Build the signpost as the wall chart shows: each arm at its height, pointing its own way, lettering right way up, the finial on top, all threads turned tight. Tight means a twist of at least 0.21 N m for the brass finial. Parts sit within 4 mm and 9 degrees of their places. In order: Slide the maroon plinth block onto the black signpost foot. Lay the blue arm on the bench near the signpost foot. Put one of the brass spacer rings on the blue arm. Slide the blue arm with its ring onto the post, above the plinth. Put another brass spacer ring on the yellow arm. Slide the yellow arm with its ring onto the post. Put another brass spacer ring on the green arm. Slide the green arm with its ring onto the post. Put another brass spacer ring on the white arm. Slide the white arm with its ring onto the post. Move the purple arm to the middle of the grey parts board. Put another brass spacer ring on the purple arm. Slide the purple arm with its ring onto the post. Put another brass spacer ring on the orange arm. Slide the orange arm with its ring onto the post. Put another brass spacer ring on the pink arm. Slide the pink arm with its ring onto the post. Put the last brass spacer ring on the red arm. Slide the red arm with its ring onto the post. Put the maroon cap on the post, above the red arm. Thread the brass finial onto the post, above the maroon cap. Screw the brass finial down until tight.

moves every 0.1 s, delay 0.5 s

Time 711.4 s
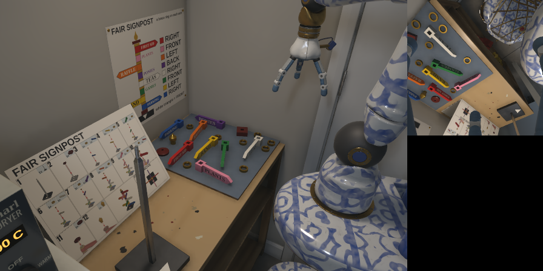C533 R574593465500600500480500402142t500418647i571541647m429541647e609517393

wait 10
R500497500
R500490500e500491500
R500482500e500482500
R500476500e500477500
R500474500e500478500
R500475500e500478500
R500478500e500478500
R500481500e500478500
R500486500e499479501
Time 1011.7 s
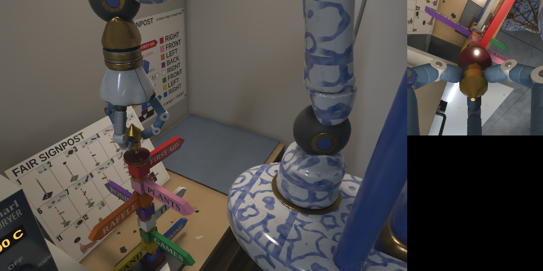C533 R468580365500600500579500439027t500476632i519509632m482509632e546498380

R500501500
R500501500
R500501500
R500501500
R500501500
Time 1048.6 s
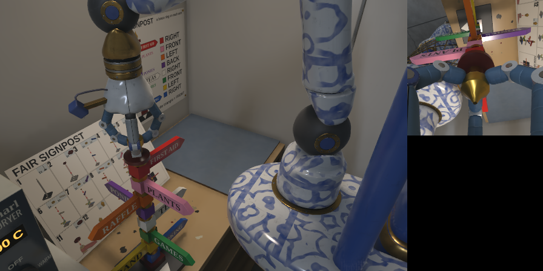C533 R468584365501600500486500599025t500479631i518511631m483511630e544499379

R499498499500527500500
R499499499500527500500i482490486m513488489
R499499499500528500500
R499499499500528500500
R499499499500526500500
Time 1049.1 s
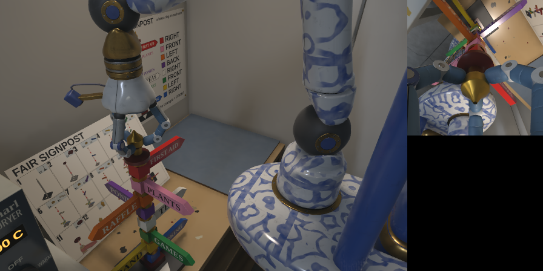C533 R468584365501600500536500593026t500479631i519510631m483511630e544499379

R500499499500520500500
R500498499500514500500i479495487m510484490
R500498499500511500500
R500500500500500500500i478497486m509482490
hold
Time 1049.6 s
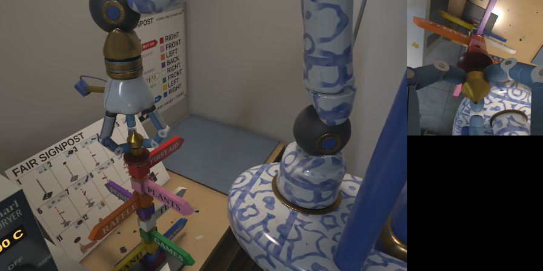C533 R468584365501600499572500569026t500480631i520507631m484513630e544498379

Ri478498487m509481490
hold
Ri478499486m509481489
Rt500511493i480496487m511485490
Rt500505497i491498495m504492496
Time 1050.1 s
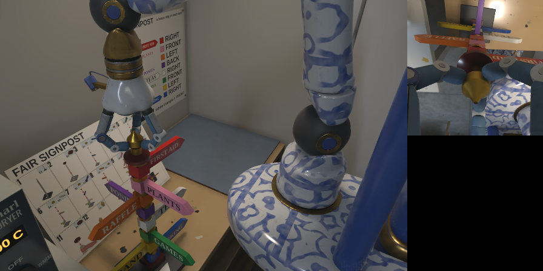C533 R468584365500600499584500554025t500480631i521506631m485514630e545498379

Rt500499500i500499500m501500500
Rt500499500i500501500m499500500
Rt500499500i500501500m499500500
Rt500498500i501502500m498500500
Rt500496500i502503500m497501500
Rt500490502i507508501m489503502
Ri507509502m489502503
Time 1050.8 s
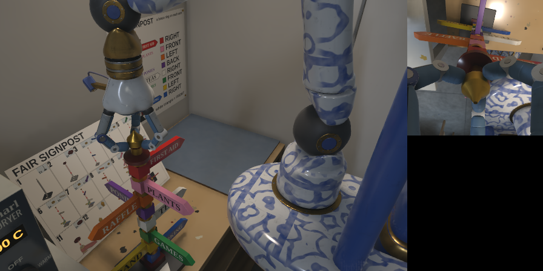C533 R468584365500600499584500554028t500478631i522506631m485515630e545498379

Rt500494502i504507502
R500499500i501503501m496500501
R500491500
R500481500
R500472501
R500467503
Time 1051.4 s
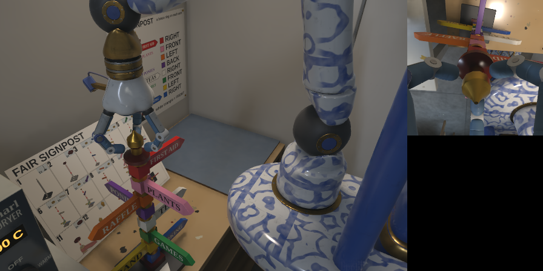C533 R468584365500600499584500554045t500469633i528513633m475517632e545498379

R499474510
R498485519
R498495533
R499501546
R501504553
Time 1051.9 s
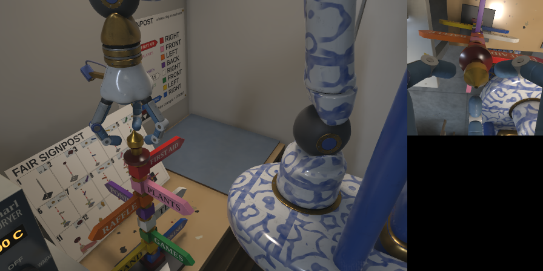C533 R468577365500600499584500554050t500467634i529516634m472517633e546498379

R504504553
R505503543
R505502530
R503501516
R501500506
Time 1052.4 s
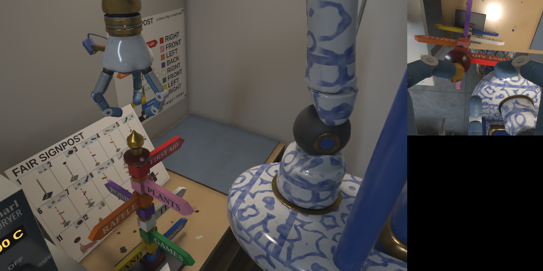C533 R467570378500600499584500554050t500467634i529516634m472517633e547498380

hold
hold
hold
hold
hold
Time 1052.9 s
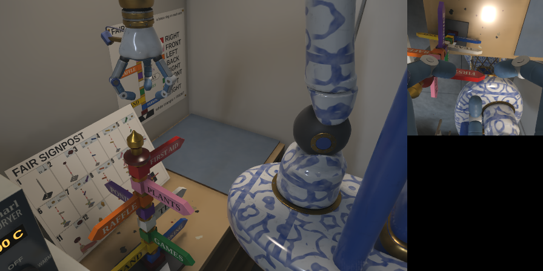C533 R469571398501600498584500554050t500467634i529516634m472517633e547498383

hold
hold
hold
hold
hold
